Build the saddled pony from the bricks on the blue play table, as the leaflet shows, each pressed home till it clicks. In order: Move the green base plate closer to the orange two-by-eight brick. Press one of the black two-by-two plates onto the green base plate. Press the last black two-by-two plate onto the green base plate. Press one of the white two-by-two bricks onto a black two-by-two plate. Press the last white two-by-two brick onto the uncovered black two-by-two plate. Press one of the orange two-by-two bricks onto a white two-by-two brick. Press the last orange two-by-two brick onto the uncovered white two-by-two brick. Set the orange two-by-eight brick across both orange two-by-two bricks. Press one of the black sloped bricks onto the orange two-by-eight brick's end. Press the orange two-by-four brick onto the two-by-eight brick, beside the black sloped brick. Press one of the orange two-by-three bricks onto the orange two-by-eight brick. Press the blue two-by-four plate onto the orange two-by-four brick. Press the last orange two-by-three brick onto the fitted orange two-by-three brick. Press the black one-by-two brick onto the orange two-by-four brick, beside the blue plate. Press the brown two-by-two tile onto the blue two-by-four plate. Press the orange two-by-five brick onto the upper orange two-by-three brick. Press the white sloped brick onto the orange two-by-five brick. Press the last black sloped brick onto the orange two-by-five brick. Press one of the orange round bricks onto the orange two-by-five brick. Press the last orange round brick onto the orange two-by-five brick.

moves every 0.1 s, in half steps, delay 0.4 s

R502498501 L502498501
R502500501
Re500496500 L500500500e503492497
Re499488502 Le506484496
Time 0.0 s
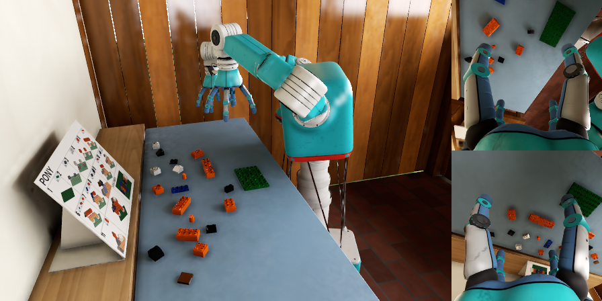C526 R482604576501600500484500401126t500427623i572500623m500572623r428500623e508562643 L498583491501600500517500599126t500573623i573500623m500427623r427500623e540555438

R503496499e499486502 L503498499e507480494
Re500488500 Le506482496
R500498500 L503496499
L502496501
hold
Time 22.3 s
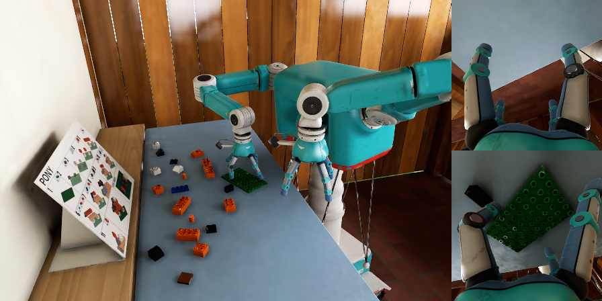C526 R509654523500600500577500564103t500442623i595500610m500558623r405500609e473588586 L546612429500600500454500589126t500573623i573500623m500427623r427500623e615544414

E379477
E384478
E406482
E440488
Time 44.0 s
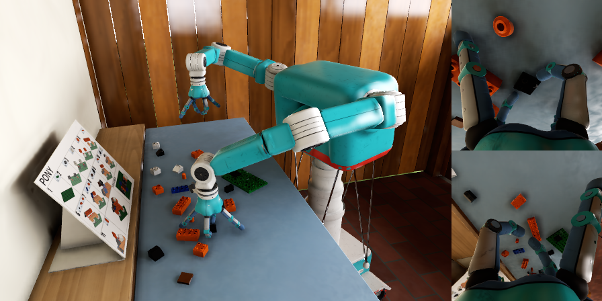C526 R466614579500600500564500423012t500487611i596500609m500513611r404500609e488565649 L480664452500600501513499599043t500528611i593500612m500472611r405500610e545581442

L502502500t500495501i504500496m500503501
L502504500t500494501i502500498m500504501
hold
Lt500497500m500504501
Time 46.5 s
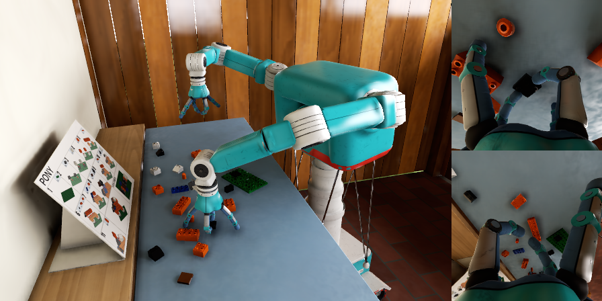C526 R466614579500600500564500423012t500487611i596500609m500513611r404500609e488565649 L480662452500600501513499599027t500520610i579500620m500480610r421500620e546579441

Re500500500 L526438544498480500500e511434499
L542444570498474500500e513426505
L554460590500470500500e509434513
L561482602500468500500e503448521
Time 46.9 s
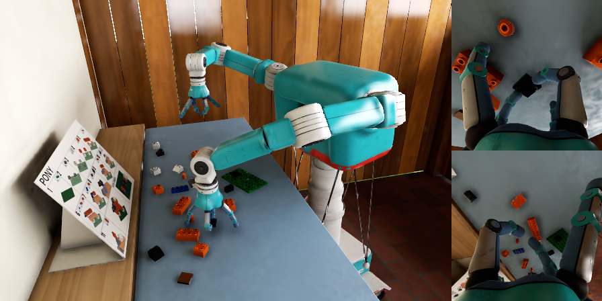C526 R466614579500600500564500423012t500487611i596500609m500513611r404500609e488565649 L481658453500600501510499599027t500520610i576500621m500480610r424500621e546577441

L562500606500468500500e496458534
L562514606500470500500e486468548
L562522606500470498500e481476557
L560520604502468500500e482476563
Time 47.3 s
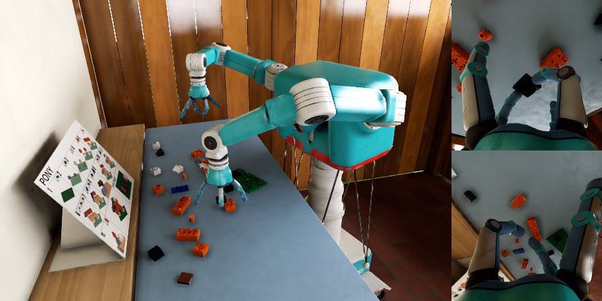C526 R466614579500600500564500423012t500487611i596500609m500513611r404500609e488565649 L490648469500600500490500599027t500520610i576500621m500480610r424500621e548563442

L558518595502468500500
L551516585500470500500
L542518570500470500500
L531518555500470500500
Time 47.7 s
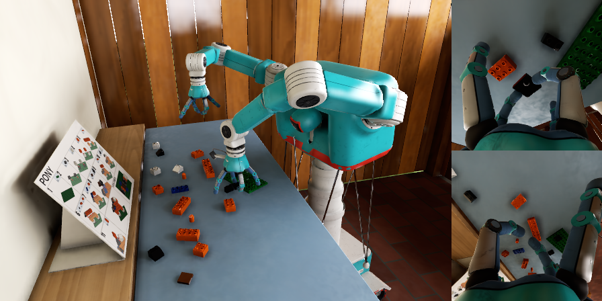C526 R466614579500600500564500423012t500487611i596500609m500513611r404500609e488565649 L503652493500600500467500595027t500520610i575500621m500480610r424500621e546555452

L520518534502480500500
L510516517502490500500
L504510507
L501504502
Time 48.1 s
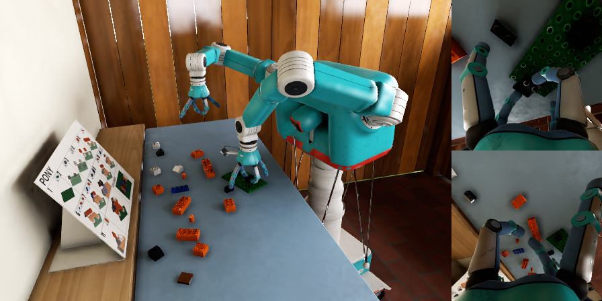C526 R466614579500600500564500423012t500487611i596500609m500513611r404500609e488565649 L514656510500600500447500585027t500520610i575500621m500480610r424500621e543551467

hold
hold
hold
hold
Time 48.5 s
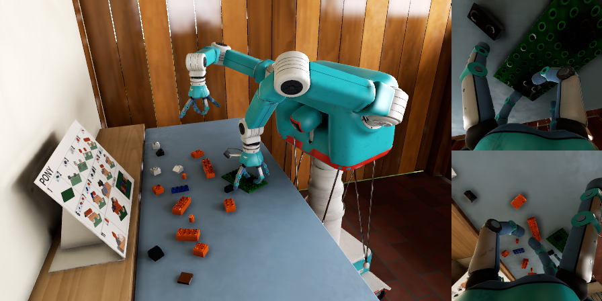C526 R466614579500600500564500423012t500487611i596500609m500513611r404500609e488565649 L515660514500600500440500580027t500520610i575500621m500480610r424500621e541552472

hold
L502500500
L504502499
L505506497
L502508499500502500500
L502506500
L502504500
L502504500
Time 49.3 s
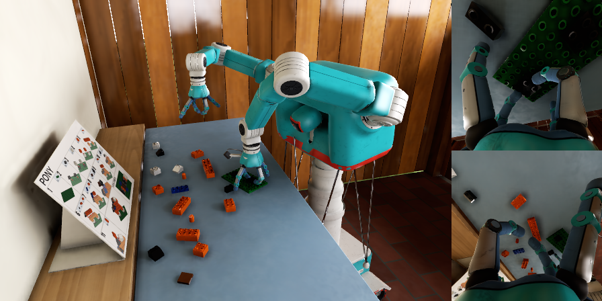C526 R466614579500600500564500423012t500487611i596500609m500513611r404500609e488565649 L516660513500600501441499580027t500520610i575500621m500480610r424500621e541553472

L500506500e497510497
L500506500e496514491
L500506500e496514491
L500508500e495516495
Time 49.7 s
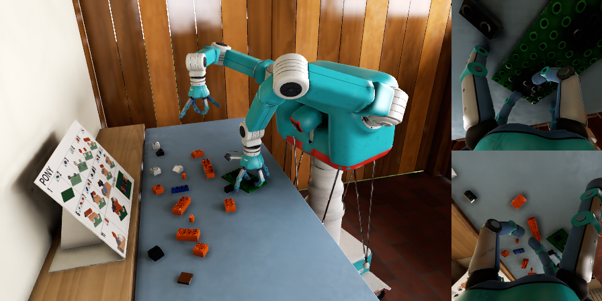C526 R466614579500600500564500423012t500487611i596500609m500513611r404500609e488565649 L516662513500600501441500581027t500520610i575500621m500480610r424500621e540554472

hold
hold
hold
hold
